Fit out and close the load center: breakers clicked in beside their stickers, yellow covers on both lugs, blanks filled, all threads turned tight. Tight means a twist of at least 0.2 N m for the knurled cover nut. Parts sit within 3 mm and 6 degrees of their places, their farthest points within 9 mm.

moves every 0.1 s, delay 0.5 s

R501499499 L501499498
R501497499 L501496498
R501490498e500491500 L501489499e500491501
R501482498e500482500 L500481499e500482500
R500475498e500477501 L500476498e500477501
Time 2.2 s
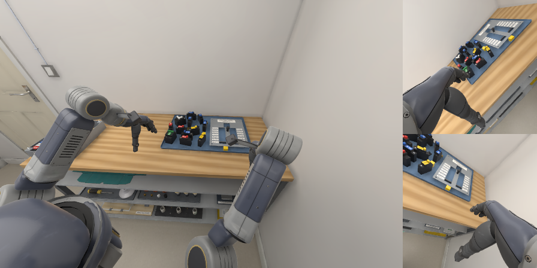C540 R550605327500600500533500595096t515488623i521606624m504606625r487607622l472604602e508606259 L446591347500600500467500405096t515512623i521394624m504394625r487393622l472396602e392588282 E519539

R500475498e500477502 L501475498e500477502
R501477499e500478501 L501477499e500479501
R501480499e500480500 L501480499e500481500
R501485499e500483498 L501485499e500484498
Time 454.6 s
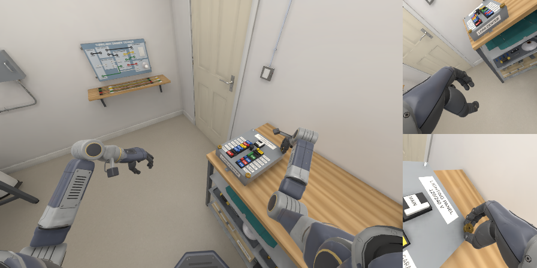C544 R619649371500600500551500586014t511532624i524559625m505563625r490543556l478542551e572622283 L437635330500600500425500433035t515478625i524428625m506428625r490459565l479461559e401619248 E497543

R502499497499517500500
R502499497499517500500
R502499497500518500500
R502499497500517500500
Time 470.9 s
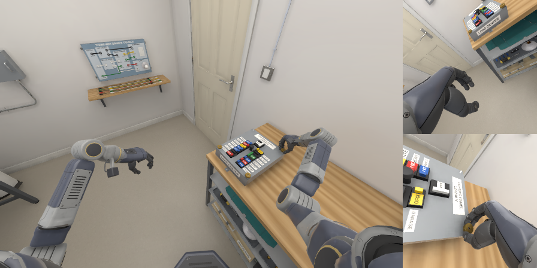C544 R619649371499600500495500600016t515531623i524560625m506564625r490540562l479540556e579617286 L437635331500600500425500433035t515478625i524428625m506428625r490459565l479461559e401619249 E497543

R501499499500514500500
R501499499500515500500t504525491i498488496m499487494r499501499l500501499
R501499499500515500500t506529489i497486495m499485493
R501499499500515500500t507532487i497485494m499483492l500501499
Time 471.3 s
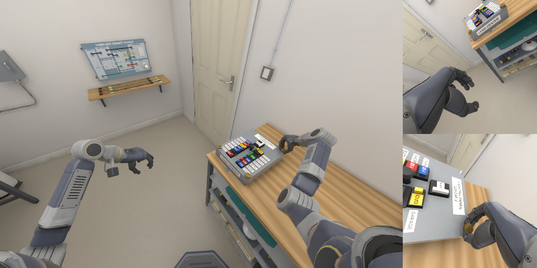C544 R619649371500600500497500600016t515531623i524560625m506564625r490540559l479540553e578618285 L437635331500600500425500433035t515478625i524428625m506428625r490459565l479461559e401619249 E497543

R501499499500515500500t509531487r500501499l500501499
R502499499500514500500
R502499499500509499500r500501499
Rt513531486
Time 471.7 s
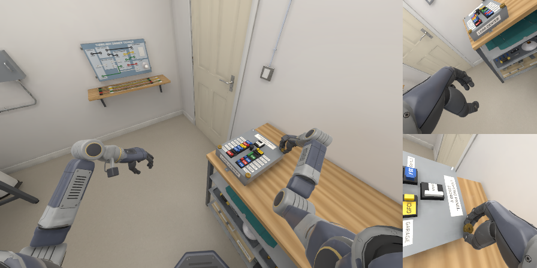C544 R619649371500600500518500598015t512531623i524559625m506564625r490542557l479541552e575620284 L437635331500600500425500433035t515478625i524428625m506428625r490459565l479461559e401619249 E497543

R502499499500501500500
hold
R502499499500502500500t515531486m500483492
R503499498500508500500
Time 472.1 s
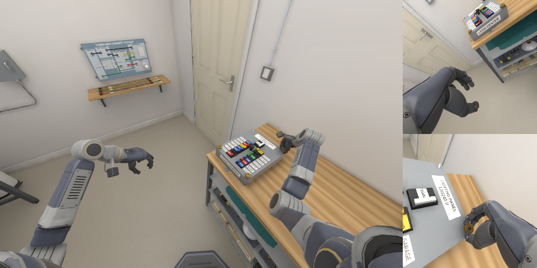C544 R619649371500600500537500593014t509532623i525558625m505564625r490543556l478542551e573622284 L437635331500600500425500433035t515478625i524428625m506428625r490459565l479461559e401619249 E497543

R504499498500514500500
R504499498500517500500
R503499498500517499500t517532486m499482491
R504499498500518499500
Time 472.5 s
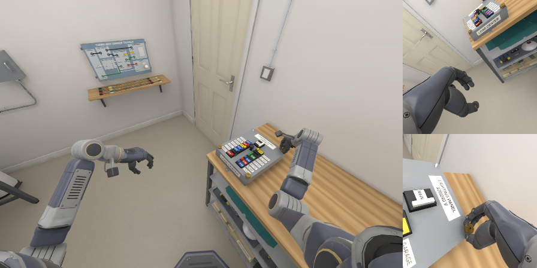C544 R619650371500600500538500592014t509532623i525558625m506564625r490543556l478542551e572622284 L437635331500600500425500433035t515478625i524428625m506428625r490459565l479461559e401619249 E497543

R504499497500518500500t521531486m498481491
R505499496500518500500
R506499495499517500500t499521491i497488495m499476489
R502499493499511500500t493514494m501483493
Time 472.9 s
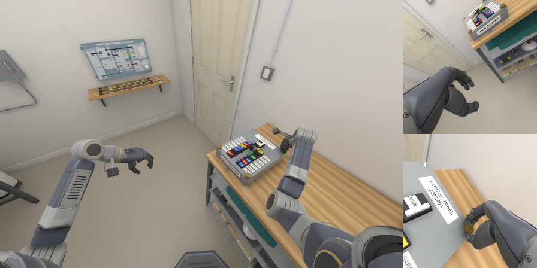C544 R619650371500600500557500582013t506533622i525557624m507565625r490543556l478542551e570622284 L437636330500600500425500433035t515478625i524428625m506428625r490459565l479461559e402619248 E497543

R500500492m502486494
Rt492514493i497485494m504487494
R499501493498501501500m500485493
hold
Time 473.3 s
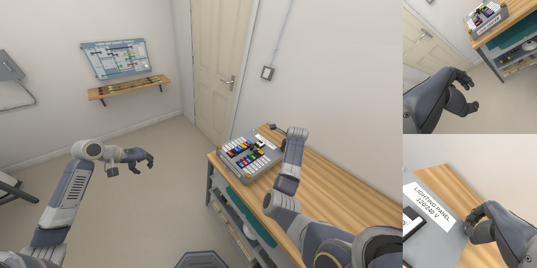C544 R620649372500600501575499566000t527550617i523555624m503559623r490543556l478542551e567621285 L437636330500600500425500433035t515478625i524428625m506428625r490459565l479461559e401619247 E497543

hold
R499494494499495501500t493515493i495483493m501484493
R499487494499491501500t492505498i497491496m502491496r500499502l500499501
R499484494499489500500t490485505i499504499m501504499r500498507l501498505
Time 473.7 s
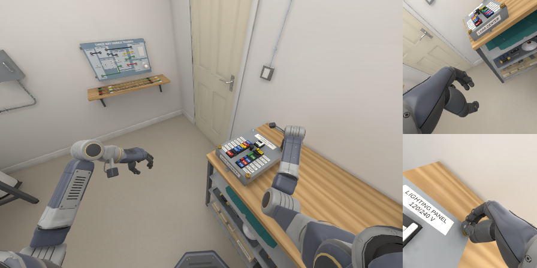C544 R620649371501600501578498563000t530550618i525555625m506559624r490543556l478542551e567621285 L437635330500600500425500433035t515478625i524428625m506428625r490459565l479461559e401619247 E497543

R496487495499487500500t488472506i499514500m500514500r500498506l501497506
R497494498500487500500t488472506i500516500m500519503l501498507
R499499501500487500500r500500502
R501501501500487500500r500500502l500500502
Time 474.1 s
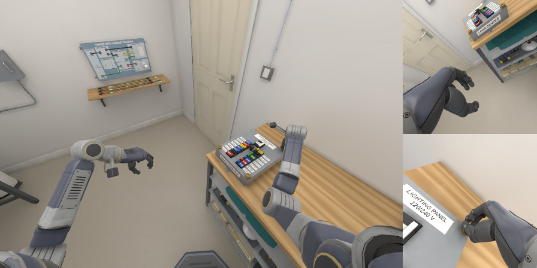C544 R620647371500600501574499567000t528551618i525557626m507558625r490543556l478542551e568621285 L436635330500600500425500433035t515478625i524428625m506428625r490459565l479461559e401619247 E497543

R501500500500487501500r500500502l500500501
R500500498500487501500r500500502
R499499498500487500500r500500502
R500499498500487500500
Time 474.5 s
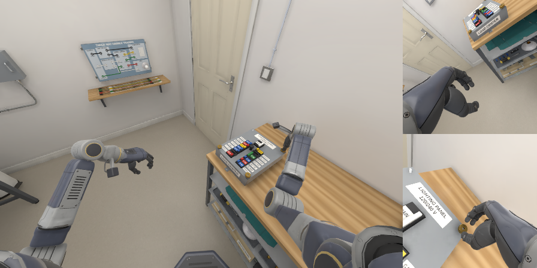C544 R620644371501600500560500580033t516524624i524571625m506571625r490541562l479539558e570621286 L437635331500600500425500433035t515478625i524428625m506428625r490459565l479461559e401619249 E497543

R500499499500487500500
R500500499500487500500r500500501
R500500499500487500500
R500499499501487500500
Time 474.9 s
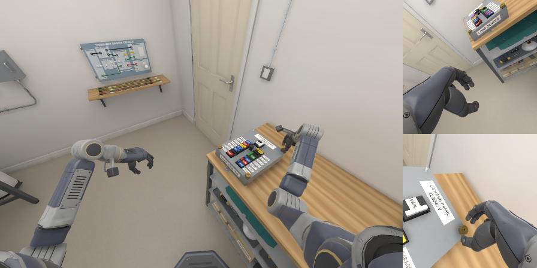C544 R620644371500600500543500590036t515521625i524573625m506573625r490541565l478539559e572620285 L437635331500600500425500433035t515478625i524428625m506428625r490459565l479461559e401619249 E497543

R500499499501488500500
R499499499500488500500
R499499499500487500500
R500502499500488501500
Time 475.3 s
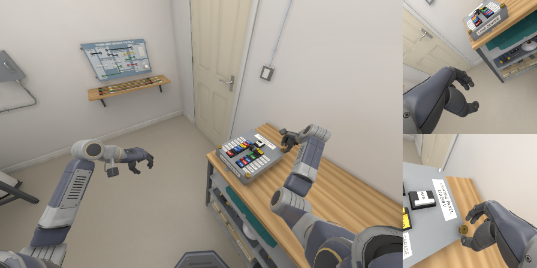C544 R620644371500600500524500597036t515521625i524573625m506573625r490540566l478539559e575619286 L437635331500600500425500433035t515478625i524428625m506428625r490459565l479461559e401619249 E497543

R500506499500490501500
R500511499500494500500
R500514498
R500510498
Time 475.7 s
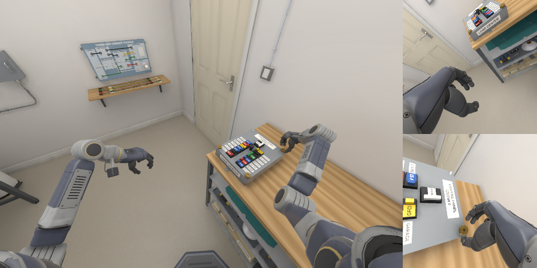C544 R619644371500600500505500600036t515521625i524573625m506573625r490540566l478539559e578618286 L437635331500600500425500433035t515478625i524428625m506428625r490459565l479461559e401619249 E497543

hold
hold
R499499499
Rt500505500i499497500m500496500
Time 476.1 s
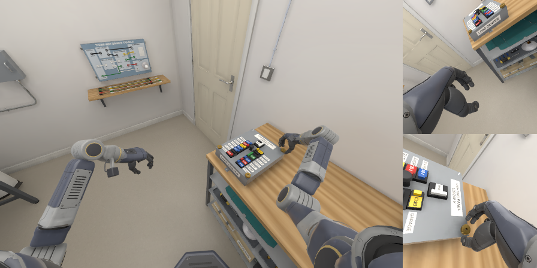C544 R619648371500600500495500600036t515521625i524573625m506573625r490540566l478539559e579617286 L437635331500600500425500433035t515478625i524428625m506428625r490459565l479461559e401619249 E497543

Rt500506500i499496500m500495500
Ri500496500m500495500
Rt500505500i500496501m500494500
Rt500505500i500496500m500493499
Ri500495500m500493499
Rt500499500i500494500m500498499
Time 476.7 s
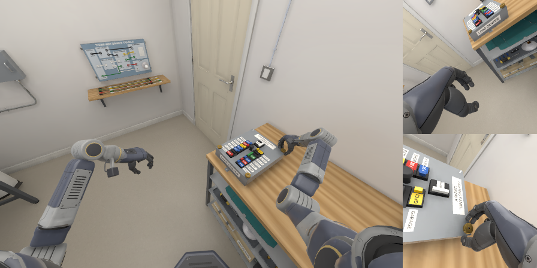C544 R619649371500600500495500600033t515523625i524571625m506572626r490540566l478539559e579617286 L437635331500600500425500433035t515478625i524428625m506428625r490459565l479461559e401619249 E497543

Ri500495500
Ri500497500
Rt501515496i499494498m500491497r500500499l501500499
Rt503528490i498488495m500485494r500500497l501500498
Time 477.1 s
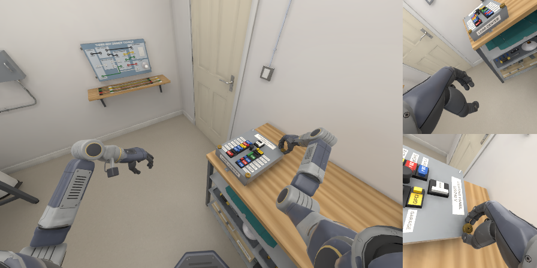C544 R620649371500600500495500600024t515529625i524566626m506569627r490540566l478539559e579617286 L437635330500600500425500433035t515478625i524428625m506428625r490459565l479461559e401619248 E497543

Rt504536484i497483493m500479491l501500497
Rt504534485r500500497
Rr500500497l501500497
Rr500500497
Rr500500497l500501498
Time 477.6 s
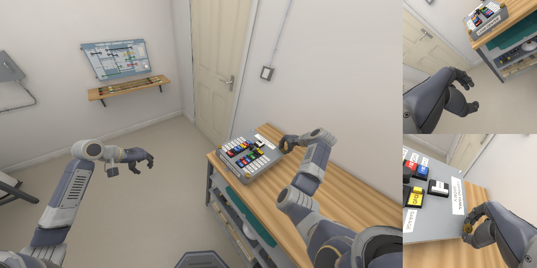C544 R620649371500600500495500600020t515530624i524562625m506568626r490540565l479539559e579617286 L437635330500600500425500433035t515478625i524428625m506428625r490459565l479461559e401619248 E497543

Rt503533485r500500497l500500498
hold
Rr500501497l500501498
R498499499499505501500
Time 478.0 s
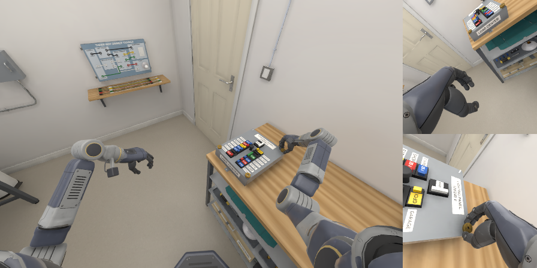C544 R620649371500600501496499600019t516531624i524562625m506568626r490540561l479539555e579618286 L437635331500600500425500433035t515478625i524428625m506428625r490459565l479461559e401619248 E497543

R498499499499511501500
R499499500500514500500m499487494r499501499l500501499
R499499500500515499500
R500499500500515499500t506530487i497485494m499488495r500501499l500501499
R501499500500515500500t508532486i497484494m499486494r500501499
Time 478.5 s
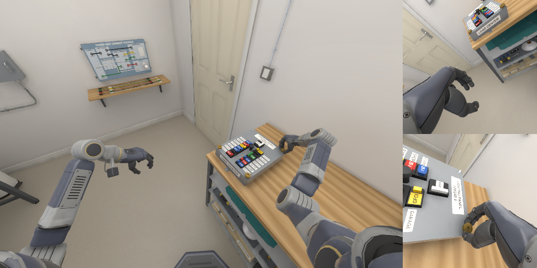C544 R619650371500600500499500600016t515532624i524562625m507564624r490541557l479540552e578618286 L437635331500600500425500433035t515478625i524428625m506428625r490459565l479461559e401619249 E497543

R501499500501515500500t510532486
R502498499501514500500t512533486r500501499
R502498499500509500500t514533485
hold
